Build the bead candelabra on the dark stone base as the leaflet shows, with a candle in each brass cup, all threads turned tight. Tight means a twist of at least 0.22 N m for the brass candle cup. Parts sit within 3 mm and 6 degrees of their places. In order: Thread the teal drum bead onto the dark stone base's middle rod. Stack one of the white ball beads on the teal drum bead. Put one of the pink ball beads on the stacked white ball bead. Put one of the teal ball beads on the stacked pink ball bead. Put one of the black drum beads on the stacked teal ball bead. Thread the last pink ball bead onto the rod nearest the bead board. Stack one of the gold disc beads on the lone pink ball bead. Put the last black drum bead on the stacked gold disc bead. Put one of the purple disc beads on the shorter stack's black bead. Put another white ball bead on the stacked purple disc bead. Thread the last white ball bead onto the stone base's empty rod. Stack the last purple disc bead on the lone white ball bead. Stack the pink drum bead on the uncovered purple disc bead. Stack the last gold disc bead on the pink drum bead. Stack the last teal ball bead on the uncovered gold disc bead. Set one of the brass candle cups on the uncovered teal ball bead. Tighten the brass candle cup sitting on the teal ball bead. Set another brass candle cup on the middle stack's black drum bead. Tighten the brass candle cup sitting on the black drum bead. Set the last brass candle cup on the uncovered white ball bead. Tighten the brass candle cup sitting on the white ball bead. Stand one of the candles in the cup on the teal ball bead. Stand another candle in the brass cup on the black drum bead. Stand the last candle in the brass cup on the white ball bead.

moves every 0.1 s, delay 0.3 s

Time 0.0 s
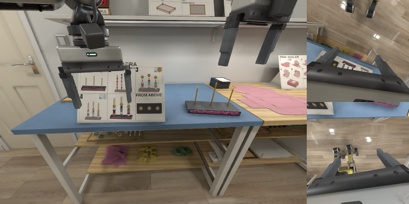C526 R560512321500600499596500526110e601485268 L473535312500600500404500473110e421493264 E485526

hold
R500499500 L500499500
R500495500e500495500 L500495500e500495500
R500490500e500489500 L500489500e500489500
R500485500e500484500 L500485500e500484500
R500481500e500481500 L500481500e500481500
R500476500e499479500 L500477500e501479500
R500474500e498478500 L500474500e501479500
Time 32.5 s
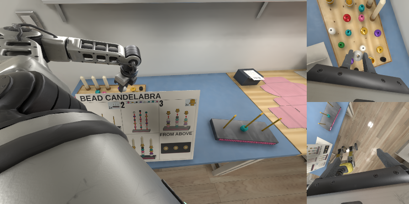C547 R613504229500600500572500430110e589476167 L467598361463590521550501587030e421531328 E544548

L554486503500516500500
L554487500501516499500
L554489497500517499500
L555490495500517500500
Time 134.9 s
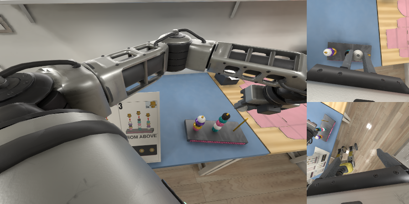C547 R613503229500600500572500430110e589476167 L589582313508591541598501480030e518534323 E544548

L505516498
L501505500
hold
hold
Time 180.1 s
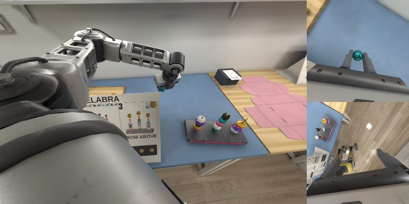C547 R613504229500600500572500430110e589476167 L519602364485591540594501533030e457538343 E544548

L548489476500518500500
L547488473500518499500
L545489469500518499500
L543489467500518500500
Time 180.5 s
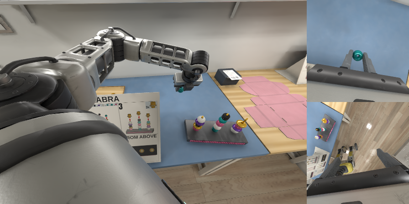C547 R613503229500600500572500430110e589476167 L542597356497591542600501505030e474537343 E544548

L541489465500518500500
L540489464500518499500
L539489463500518499500
L539489463500517500500e532493484
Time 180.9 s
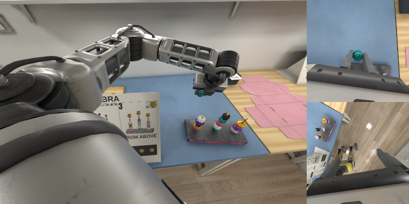C547 R613503229500600500572500430110e589476167 L563592343509591541597501478030e489536340 E544548

L539489463500514500500e534491481
L538490463500510500500
L535494465500505500500
L530500469500502499500
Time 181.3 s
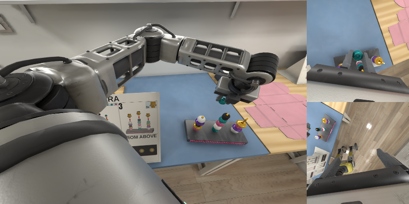C548 R613504229500600499572500430110e589476167 L580587326520591537588501452030e503534334 E544548

L520513480
L510521490
L504515497
hold
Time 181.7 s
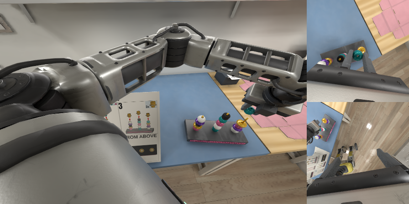C547 R613503229500600500572500430110e589476167 L596584311523591535583501444030e518532323 E544548

hold
hold
L505502508
L509504515
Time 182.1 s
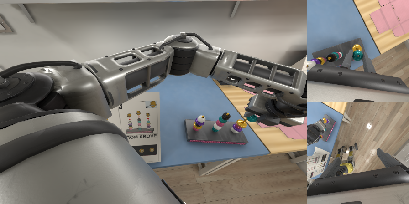C547 R613503229500600500572500430110e589476167 L599590308524591535583500444030e521535320 E544548

L507507511
L503510504
L501512500
L500513499
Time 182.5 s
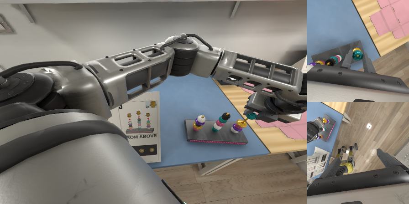C547 R613503229500600500572500430110e589476167 L601592312524591535583500444030e521536319 E544548

L500519500
L500524500500500500512
L499516500
L500505500
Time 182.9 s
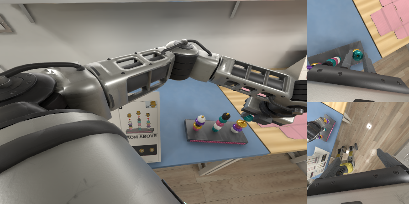C547 R613503229500600500572500430110e589476167 L602597313524590535583500444030e522538319 E544548

hold
hold
hold
L498480501499499501500
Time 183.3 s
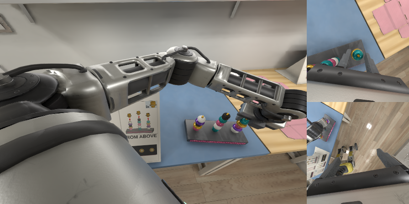C547 R613503229500600500572500430110e589476167 L602603312524590535583500444042e522542318 E544548

L494463503498498501500
L482464510498497502500
L470475517497496502500
L461487523497495502500
L456497526497495502500
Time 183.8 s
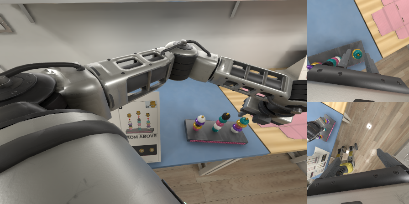C547 R613503229500600500572500430110e589476167 L600595313523591534583500445042e521538320 E544548

L453503527496496502500
L452504527496496503500
L453503527497495503500
L454503527497495502500
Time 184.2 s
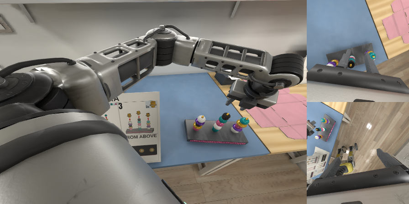C547 R613503229500600500572500430110e589476167 L584588322518593532587500450042e507534331 E544548

L453504527496495502500
L452504526496495502500e452497510
L452505524496495502500
L452505523497496502500
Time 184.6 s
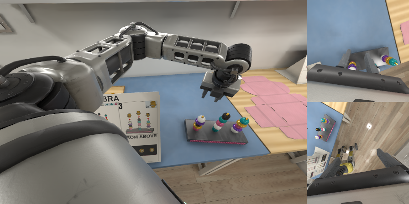C547 R613503229500600500572500430110e589476167 L563589334514595528590500456042e487535341 E544548

L452506522497496502500
L451507521496495502500
L451508519496495502500
L451508518496495502500
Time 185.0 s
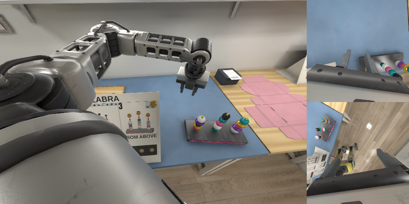C547 R613503229500600500572500430110e589476167 L542591345509597524593500463042e466535344 E544548

L450509517496496501500
L450510516497496501500
L449510514497495502500
L449511513496495502500
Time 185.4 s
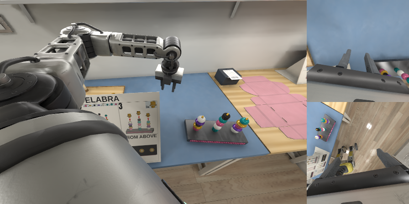C547 R613503229500600500572500430110e589476167 L520595354506598518595500470042e445535341 E544548

L450512512496495501500
L449513511496496501500
L449513510497496501500
L449514509497495501500
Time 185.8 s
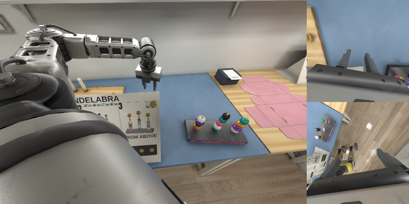C547 R613503229500600500572500430110e589476167 L497599361503599513597500476042e428535333 E544548

L449514509496495501500
L449513509496495501500
L449513509496496501500
L450513508497496500500
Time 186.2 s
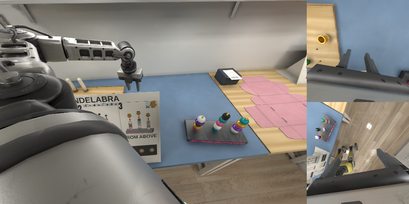C547 R613503229500600500572500430110e589476167 L475605365501600508599500483042e415533324 E544548

L456512508498496500500e491499490
L464510507498497501500e493502494
L480505504
hold
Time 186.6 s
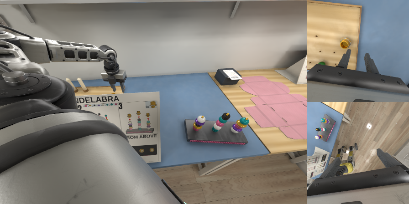C547 R613503229500600500572500430110e589476167 L452611369500600502599500490042e409530317 E544548

L500500500500500500500
hold
L500500500
L500502500
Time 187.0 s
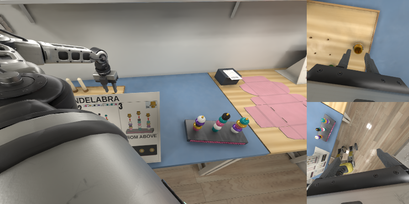C547 R613503229500600500572500430110e589476167 L442614371500600500600500492042e407531315 E544548

L500510500
L500519500
L501523500
L501521500
L500512499
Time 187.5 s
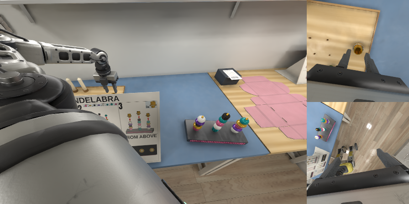C547 R613503229500600500572500430110e589476167 L442616371500600500600500493042e408531316 E544548

hold
hold
L500500500500500500476
hold
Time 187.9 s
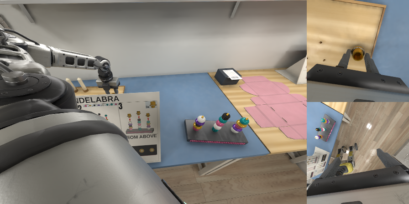C548 R613503229500600500572500430110e589476167 L442624371500600500600500492042e410532319 E544548

hold
hold
hold
hold
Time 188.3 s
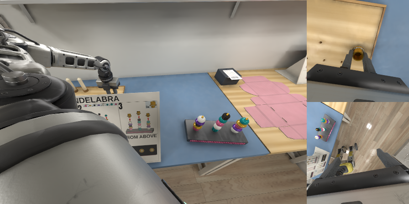C547 R613503229500600500572500430110e589476167 L442624371500600500600500492029e410532319 E544548

L500479500
L501457500
L506448498
L514449495
L525454493
L535461490
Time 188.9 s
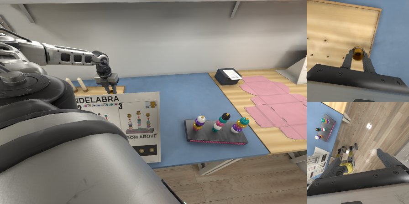C548 R613503229500600500572500430110e589476167 L443615371500600500600500493029e408530315 E544548

L544470487
L549479485
L551483484
L552485484
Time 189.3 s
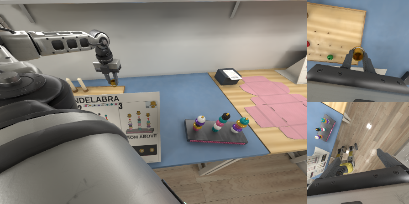C547 R613503229500600500572500430110e589476167 L453594368500600500600500492029e406529314 E544548

L552486484
L551486483
Re500499500 L551487483e533500525
L551489482e537498524
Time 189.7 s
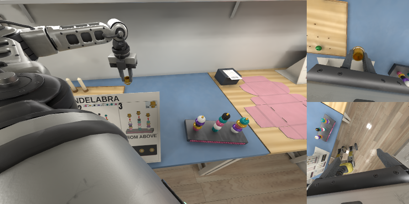C547 R613503229500600500572500430110e589476167 L475586361500600500600500492029e414531323 E544548

L552490481e540498524
L551491480
L551492480
L551494479
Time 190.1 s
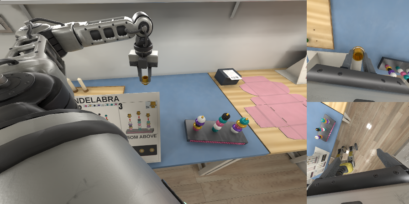C547 R613503229500600500572500430110e589476167 L498580353500600500600500492029e429532334 E544548

L551496478
L551496477
L550498477
L550499476e549497499
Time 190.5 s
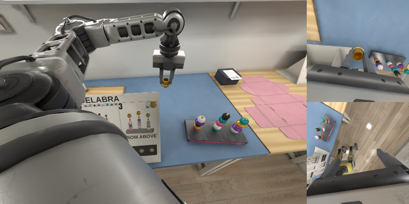C547 R613503229500600500572500430110e589476167 L521577344499600500600501492029e450532342 E544548

L550500476e549496495
L550501475e550498491
L549501475e549498487
L549501475
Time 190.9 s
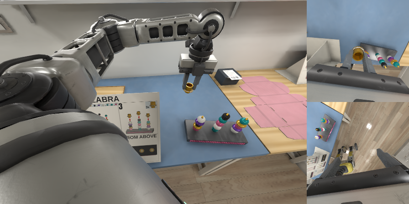C548 R613504229500600500572500430110e589476167 L543576333499600500600501492029e473531344 E544548

L549501475
L550501475
L550501475
L549502476
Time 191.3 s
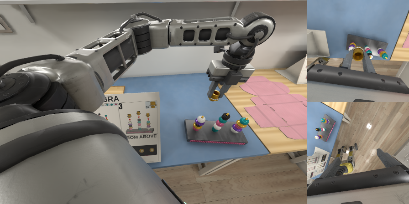C548 R613503229500600500572500430110e589476167 L566577322499600500600501492029e496530338 E544548

L546508477
L541515480
L527524487
L513528494
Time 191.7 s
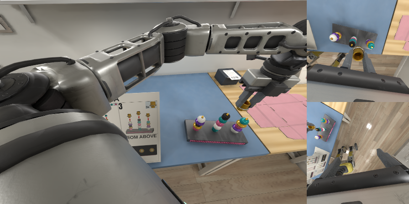C547 R613503229500600500572500430110e589476167 L588577311499600499600501492029e518529323 E544548

L504519500
L501506501
hold
hold
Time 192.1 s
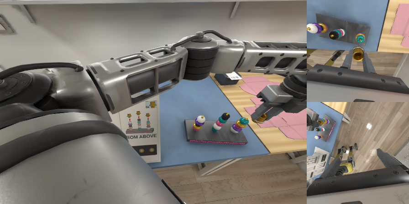C547 R613503229500600500572500430110e589476167 L600587304499600500600501492029e529533310 E544548

L501501511
L502502520
L501505517
L501508509
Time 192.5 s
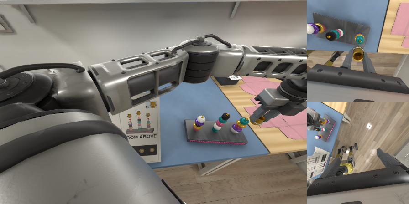C547 R613503229500600500572500430110e589476167 L600588304500600500600500492029e529534310 E544548

L500510504
L500509501
L500506500
hold
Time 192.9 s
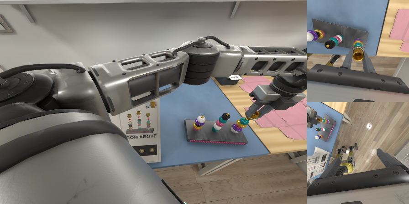C548 R613503229500600500572500430110e589476167 L601591311500600500600500492029e529535309 E544548

hold
hold
L500500500500523500500
L500501500500545500500
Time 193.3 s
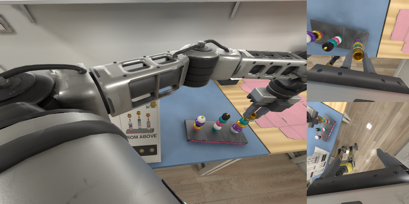C547 R613503229500600500572500430110e589476167 L601593311500600500600500492029e529536309 E544548

L500501500500552500500
L501500500500552500500
L501500499500553500500
L501501499500553500500
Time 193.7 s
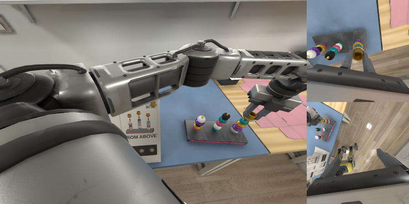C547 R613503229500600500572500430110e589476167 L601593311500600500587500451029e529536309 E544548

L501501499500553500500
L501501499500553500500
L501501499500553500500
L501500498500553500500
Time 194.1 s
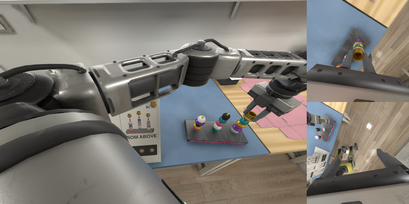C548 R613503229500600500572500430110e589476167 L601593312500600500524500403029e529536309 E544548

L501501498500553500500
L501501498500553500500
L501501498500553501500
L501501497500553501500
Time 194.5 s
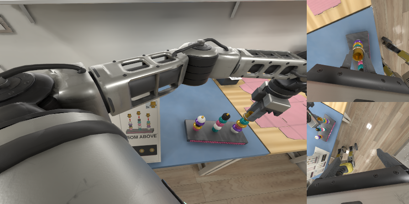C548 R613503229500600500572500430110e589476167 L601593312500600500446500416029e529536309 E544548

L501501497500553500500
L500500497499553500500
L500501497500553501500
L500501497500553501500
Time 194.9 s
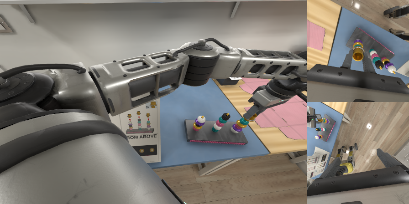C548 R613503229500600500572500430110e589476167 L601593312500600501402500481029e529535309 E544548

L500500497499553501500
L499500497500553501500
L499500497500553501500
L499501498500549501511
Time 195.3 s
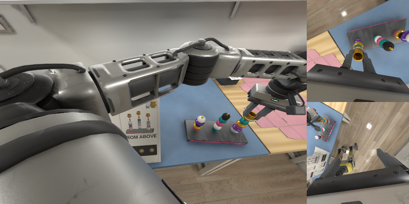C548 R613503229500600500572500430110e589476167 L601593312501600501418500558029e529535309 E544548

L499501498500531501500
hold
hold
hold
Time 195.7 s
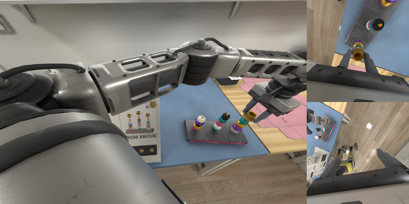C547 R613503229500600500572500430110e589476167 L601594311501600500479500598040e529535310 E544548

hold
L500499500500477500500
L500500500500455500500
L500500500500447500500
L500500500500447500500
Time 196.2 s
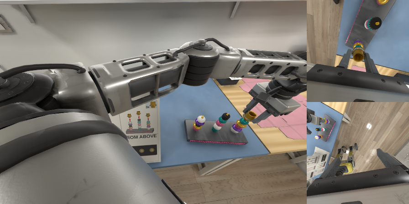C547 R613503229500600500572500430110e589476167 L601594311500600500482500598040e529535309 E544548

L500500500500447500500
L500500500500446500500
L500500500500446499500
L500500500500447499500
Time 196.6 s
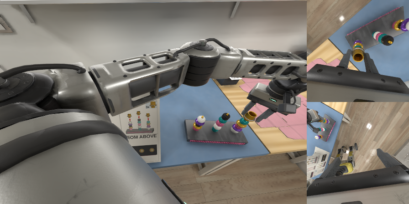C547 R613503229500600500572500430110e589476167 L601594311500600500420500560040e529535309 E544548

L500500501500447500500
L500500500500447500500
L500500499500447500500
L500500500500447500500
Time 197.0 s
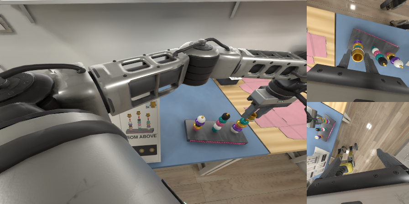C547 R613503229500600500572500430110e589476167 L601594311500600500402500482040e529535309 E544548

L500500500500447500500
L500500500500446500500
L500500500500446499500
L500500500501447500500
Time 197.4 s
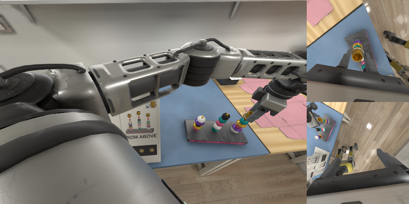C547 R613503229500600500572500430110e589476167 L601594311500600500446500416040e529535309 E544548

L500500501500447500500
L500500500500447500500
L500500500500447500500
L500500500500447500500
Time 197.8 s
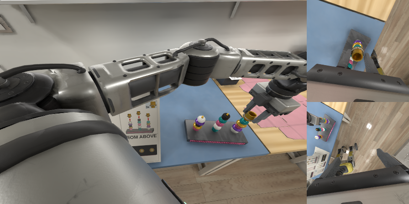C548 R613503229500600500572500430110e589476167 L601594311500600500525500403040e529535309 E544548

L500500500500446500500
L500500500500446500500
L500500500501447500500e501504499
L500500500501447500500
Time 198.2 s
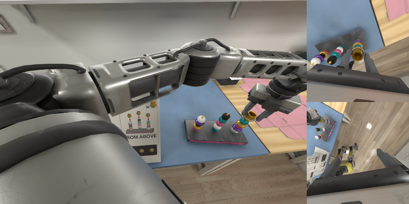C547 R613503229500600500572500430110e589476167 L601593311500600500587500452040e529535309 E544548

L500501500500447500500
L500500501500447499500
L500500500500447500500
L500500500500450500500
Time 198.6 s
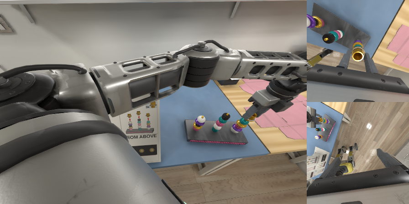C547 R613503229500600500572500430110e589476167 L601593311500600500595500531040e529536309 E544548

L500500500500469500500
hold
hold
L500500499500500500500
